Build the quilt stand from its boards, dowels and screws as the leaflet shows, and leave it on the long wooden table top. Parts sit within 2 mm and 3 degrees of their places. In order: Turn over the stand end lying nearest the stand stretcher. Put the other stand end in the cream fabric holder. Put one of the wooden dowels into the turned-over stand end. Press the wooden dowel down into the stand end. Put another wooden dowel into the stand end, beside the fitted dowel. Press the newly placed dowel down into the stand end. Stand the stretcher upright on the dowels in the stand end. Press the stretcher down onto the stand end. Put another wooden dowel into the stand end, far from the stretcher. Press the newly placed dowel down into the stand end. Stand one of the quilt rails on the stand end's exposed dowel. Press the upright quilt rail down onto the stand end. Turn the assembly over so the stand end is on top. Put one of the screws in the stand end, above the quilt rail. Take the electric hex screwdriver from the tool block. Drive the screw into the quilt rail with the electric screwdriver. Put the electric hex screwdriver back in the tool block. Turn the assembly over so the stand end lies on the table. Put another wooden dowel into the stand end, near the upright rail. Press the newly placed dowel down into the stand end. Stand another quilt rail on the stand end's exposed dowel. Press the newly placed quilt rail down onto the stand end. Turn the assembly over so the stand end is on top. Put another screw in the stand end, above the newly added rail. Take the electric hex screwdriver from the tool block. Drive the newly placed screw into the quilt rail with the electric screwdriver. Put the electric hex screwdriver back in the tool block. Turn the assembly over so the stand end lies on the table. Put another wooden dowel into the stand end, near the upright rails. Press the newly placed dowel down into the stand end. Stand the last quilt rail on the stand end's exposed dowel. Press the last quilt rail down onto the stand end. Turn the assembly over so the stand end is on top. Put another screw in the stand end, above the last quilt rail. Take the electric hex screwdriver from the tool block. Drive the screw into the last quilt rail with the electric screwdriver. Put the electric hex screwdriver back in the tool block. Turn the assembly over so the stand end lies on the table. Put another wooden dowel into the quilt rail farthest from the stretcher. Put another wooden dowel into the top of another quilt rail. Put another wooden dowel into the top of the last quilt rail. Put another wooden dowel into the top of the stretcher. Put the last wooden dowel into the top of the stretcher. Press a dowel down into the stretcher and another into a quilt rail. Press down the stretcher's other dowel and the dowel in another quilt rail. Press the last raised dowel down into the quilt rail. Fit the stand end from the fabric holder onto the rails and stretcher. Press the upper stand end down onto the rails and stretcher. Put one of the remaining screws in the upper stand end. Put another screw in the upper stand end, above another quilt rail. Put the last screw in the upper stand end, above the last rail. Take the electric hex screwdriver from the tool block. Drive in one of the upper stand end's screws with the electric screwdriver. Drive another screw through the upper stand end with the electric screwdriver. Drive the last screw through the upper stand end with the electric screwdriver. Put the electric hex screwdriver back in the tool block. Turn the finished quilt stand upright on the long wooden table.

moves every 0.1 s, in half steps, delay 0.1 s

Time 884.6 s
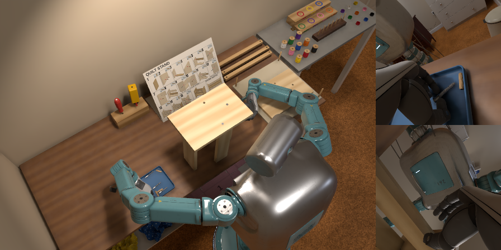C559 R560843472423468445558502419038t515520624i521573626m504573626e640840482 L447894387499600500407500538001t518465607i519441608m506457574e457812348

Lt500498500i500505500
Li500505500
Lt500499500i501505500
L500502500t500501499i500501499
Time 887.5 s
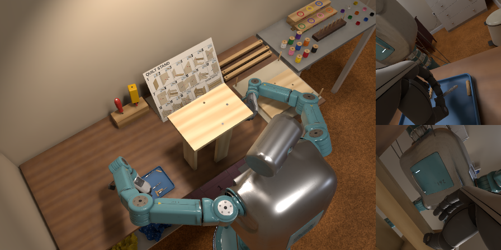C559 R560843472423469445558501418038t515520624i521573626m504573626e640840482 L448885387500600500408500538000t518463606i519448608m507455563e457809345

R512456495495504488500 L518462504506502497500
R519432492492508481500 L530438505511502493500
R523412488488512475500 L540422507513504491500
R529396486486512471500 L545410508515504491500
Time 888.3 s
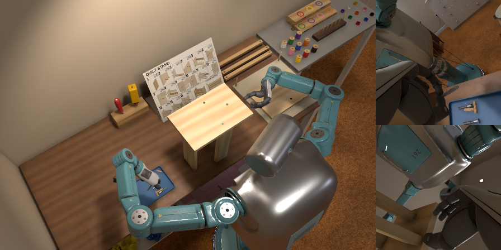C559 R569806468408492461540469413038t515520624i521573626m504573626e665820480 L464853390510598518410502543000t518463607i522448608m507455563e459799330

R529384484485512469500 L551402508515506489500t502488493
R527384486485512469500 L549402510517504489500
R529384486485514469500 L549402510517504487500
R529384486483514468500 L549400508515504487500t501489494
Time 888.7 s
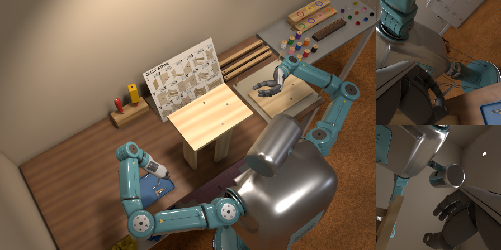C559 R574783465405510470522452415038t515520624i521573626m504573626e674810475 L475832393518594529412503547000t519462606i519448608m507455563e460796326

R527382486483512468500 L549400508515506489500
R525386490483512468500 L549402510517506489500e506472503
R520396498483514468500e490458505 L549402510517506489500e508466503
R504432524479516462500 L549402510515504489500
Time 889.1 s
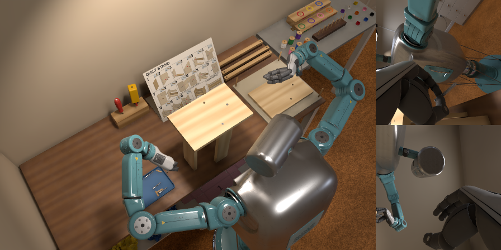C559 R580758464408532478498439421038t515520624i521573626m504573626e674802475 L487808395527588539414503551000t519462606i519448608m507455563e461790327

R483468553478518456500 L549400510515504489500
R469498576476520454500 L549402510517506487500
R465508583476522452500 L547404512517506487500
R465510585476522452500 L546414520517506487500
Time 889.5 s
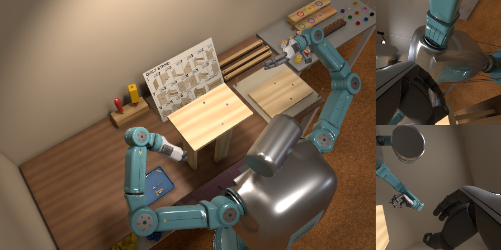C559 R575758477418555483469433433038t515520624i521573626m504573626e666794479 L496790397534581547416504554000t519462606i519448608m507455563e463784330

R463510585476522450500 L543432534519506488500
R460512587476522450500 L537466563523506486500e503480536
R463512585478520452500 L528498591528508482500e498492548
R467510575479518458500 L525514605530510482500
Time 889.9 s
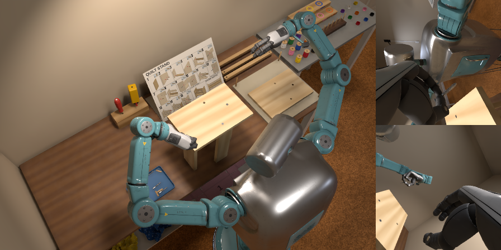C559 R569761495440578482437440451038t515520624i521573626m504573626e650784483 L505780410544569557419503559000t519462606i519448608m507455563e463779338

R473508562483516464500 L523518608530508482500
R480506544490512475500 L525520609530508482500
R488504527493506483500 L525520609532508481500
R493504513 L527520609532508483500
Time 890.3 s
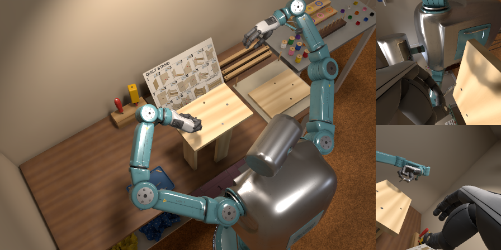C559 R565762505454586478423449462038t515520624i521573626m504573626e636776482 L510783433557549566424501565000t519462606i519448608m507455563e462782354

L527520609530508482500
L527520609530508482500e516528590
R502500500 L525520605530508482500e523530586
L517528580521506488500e520530566
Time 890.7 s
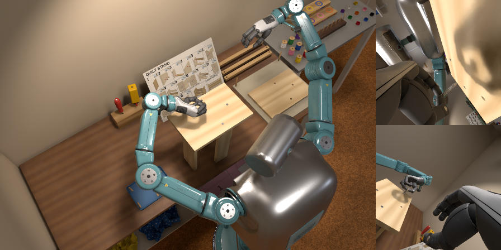C559 R564763505455587478422450462038t515520624i521573626m504573626e635776482 L516786455566527570428496569000t519462606i519448608m507455563e466788372

L512534549513504493500e513528541
L504532520508500497500e501524514
L501528506e496516502
L498516500
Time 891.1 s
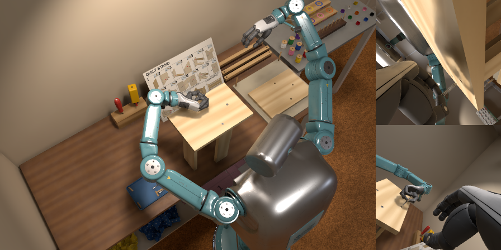C559 R564763505455587478422450462038t515520624i521573626m504573626e635776482 L518793462568520571429494570000t519462606i519448608m507455563e467793378

L500506500
hold
hold
hold
L504498500502500500500
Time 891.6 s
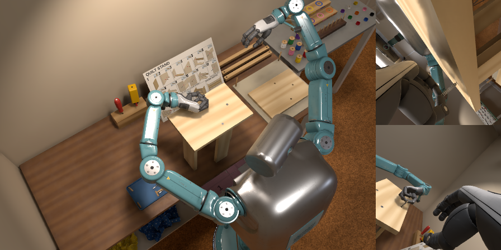C559 R564763505455587478422450462038t515520624i521573626m504573626e635776482 L518793462568520571429494570000t519462606i519448608m507455563e467793378

L508498501504500498500i502512491
hold
L502500500502500500500
L500508500
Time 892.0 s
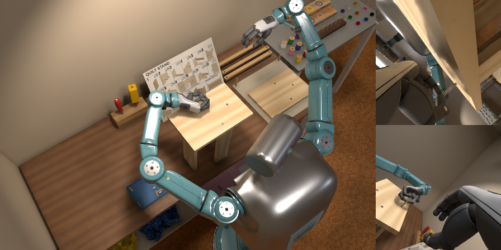C559 R564763505455587478422450462038t515520624i521573626m504573626e635776482 L519793462568518571429493570000t519462606i520448608m507455563e467794377

L500514500
L498512500
L498506498
L498502498
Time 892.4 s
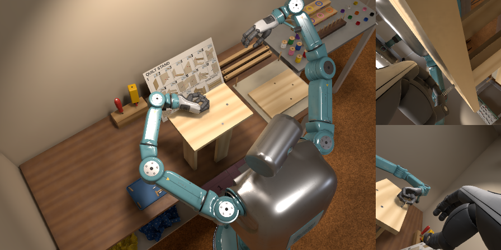C559 R565763505455586478422450462038t515520624i521573626m504573626e635776482 L519795462568518571429493570000t519462606i520448608m507455563e466795377

L498502498
L498504498
hold
L498504500
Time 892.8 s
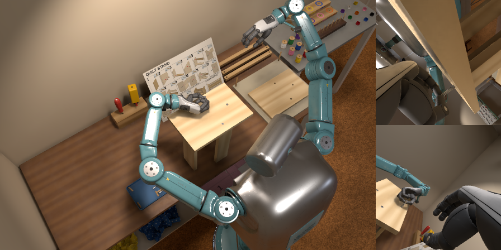C559 R565763505455586478422450462038t515520624i521573626m504573626e635776482 L519796462568518571429493570000t519462606i520448608m507455563e466795377

Lt500490495
hold
hold
L498506500
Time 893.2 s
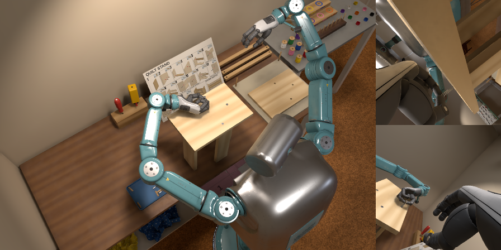C559 R565763505455586478422450462038t515520624i521573626m504573626e635776482 L519796462568518571429493570000t519462606i520448608m507455563e466795377

L498510500
L498512500
L498510500
L500508498
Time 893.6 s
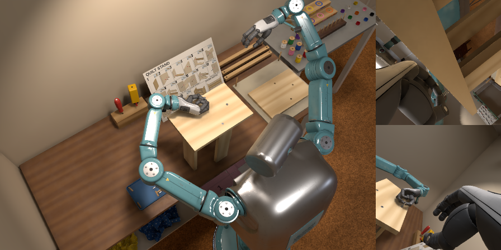C559 R565763505455586478422450462038t515520624i521573626m504573626e635776482 L519798462568518571429493570000t519462606i520448608m507455563e466796377

hold
hold
L498500500
hold
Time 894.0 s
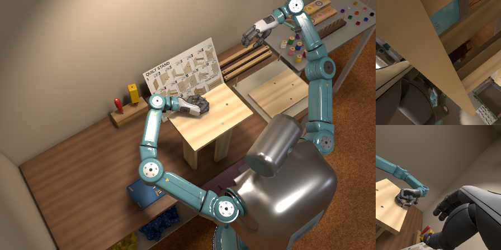C559 R565763505455586478422450462038t515520624i521573626m504573626e635776482 L519798462568518571428493569000t519462606i520448608m507455563e466796376

hold
Lt500495498i501507496
Lt500501500i500501500
Li500499500
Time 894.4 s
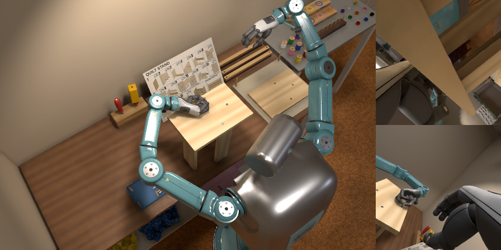C559 R564763505455586478422450462038t515520624i521573626m504573626e635776482 L519798462568518571429493570000t519463607i519447609m507455563e466796377

Lt500502500i500498500
Lt500502500i500497500
Lt500503500i500497500
Lt500506500i499492499m500501504
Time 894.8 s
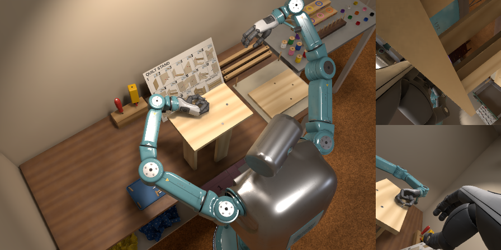C559 R564763505455586478422450462038t515520624i521573626m504573626e635776482 L519798462568518571429493570002t519466607i519444609m507455563e466796376

Lt500503500m500501506
Lt499501500m500500506
Li499498500m500500506
Lm500500505
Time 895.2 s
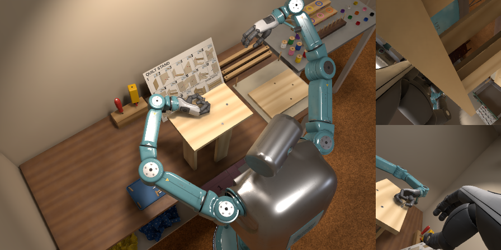C559 R564763505455587478422450462038t515520624i521573626m504573626e635776482 L519798462568518571429493570006t518468607i518438608m507456570e466796377

Lm500501504
hold
hold
L498496498
L493492491
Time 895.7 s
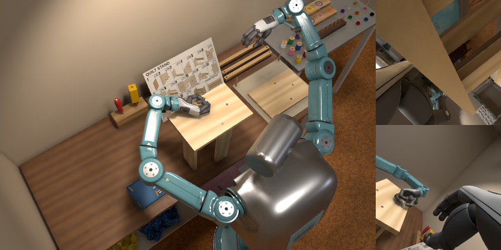C559 R564763505455586478422450462038t515520624i521573626m504573626e635776482 L518798462568518571429493570006t518468607i518437608m507457574e466796376

L485486483
L478482476
L482484480
L489492489
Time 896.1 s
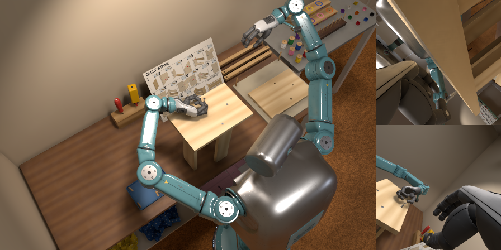C559 R564763505455586478422450462038t515520624i521573626m504573626e635776482 L515795458568518572428492569006t518468607i518437608m507457574e464795373

hold
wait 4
L502502502
hold
L500502500
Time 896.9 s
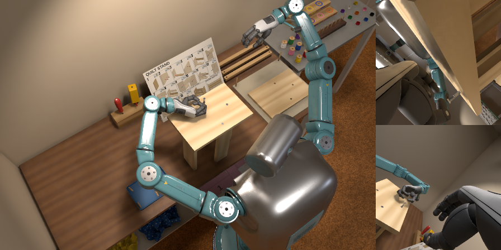C559 R564763505455587478422450462038t515520624i521573626m504573626e635776482 L515795458568518571429493570006t518468607i518437608m507457574e464795373

hold
hold
hold
L490482497
L480460494
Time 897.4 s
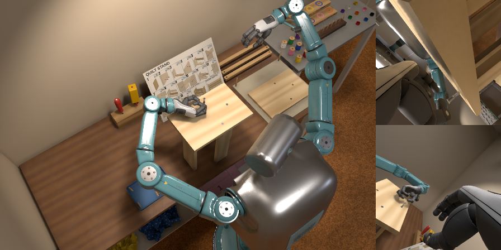C559 R564763505455586478422450462038t515520624i521573626m504573626e635776482 L514794457568518571428493570006t518468607i518437608m507457574e464795373

L469436491
L465422489498500500500
L470422473494496496500e501464484
L484432452489488489500e488470449
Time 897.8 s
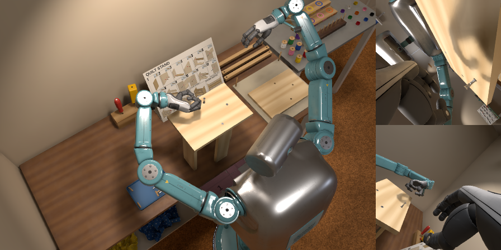C559 R565763506455586478422450462038t515520624i521573626m504573626e635776482 L507778453567519572427496568006t518468607i518437608m507457574e466788372

L504450424479480482500
L524468402470472477500
L537476391466470473500
L540478387466470473500
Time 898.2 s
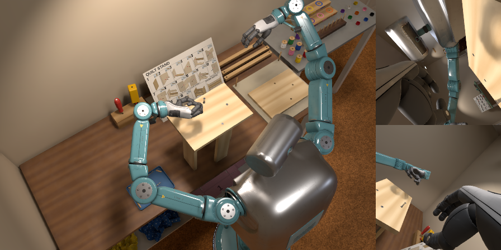C559 R564763505455586478422450462038t515520624i521573626m504573626e635776482 L511771436556524579417518553006t518468607i518437608m507457574e460788348

L537480391464470473500
L528484404464468473500
L496502448464468471500
L462524495464468471500
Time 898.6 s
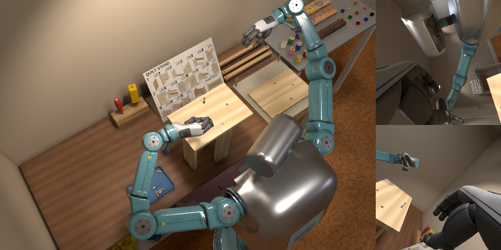C559 R565763505455586478422450462038t515520624i521573626m504573626e635776482 L515769418543535583414545525006t518468607i518437608m507457574e462792324

L439538527462468471500
L430542538462468471500
L428544540462466473500
L432544540464468475500
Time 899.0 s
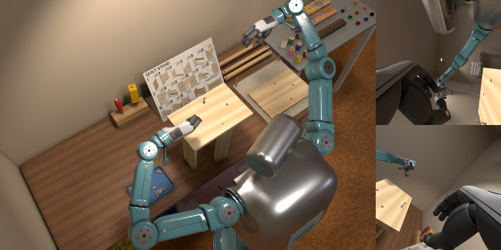C559 R564763505455586478422450462038t515520624i521573626m504573626e635776482 L501778424532550580424564490006t518468607i518437608m507457574e462795320

L452540542474476480500e499494506
L476536544485484489500
L495528538492492495500
L502520526
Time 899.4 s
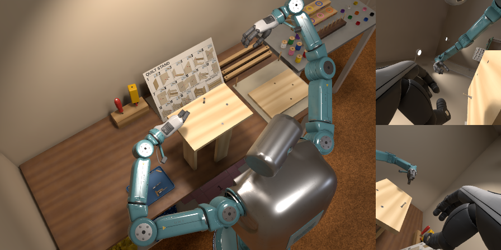C559 R565763505455587478422450462038t515520624i521573626m504573626e635776482 L494786433528558577434569472006t518468607i518437608m507457574e462794323

L503510512
L502502504
hold
hold
hold
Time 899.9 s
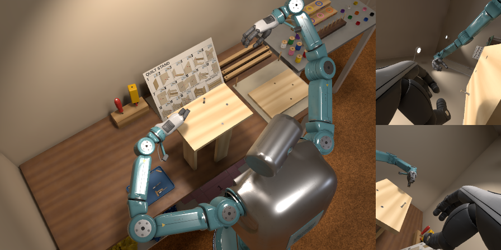C559 R564763505455587478422450462038t515520624i521573626m504573626e635776482 L494787435528558577434569472006t518468607i518437608m507457574e461794324

hold
R518494498 L487496491
R539488493 L472492480
R561478487 L457486466
R574474484 L443482459
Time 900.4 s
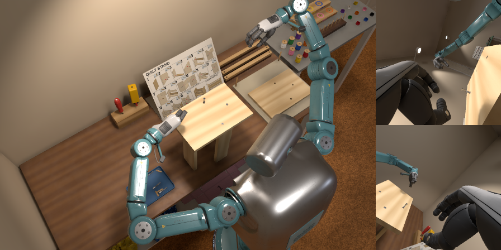C559 R572760504455586478422450462038t515520624i521573626m504573626e640776482 L489786431528558577434569472006t518468607i518437608m507457574e462795321

R573474486 L434480452
R565480490 L432478452
R547484492 L437480457
R531490495 L449486466
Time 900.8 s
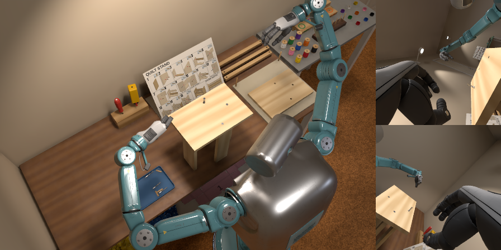C559 R585756502455586478422450462038t515520624i521573626m504573626e648775480 L476781421528558577433569472006t518468607i518437608m507457574e463797317

R514496497 L464490475
L477494484
R500500500 L489496493
hold
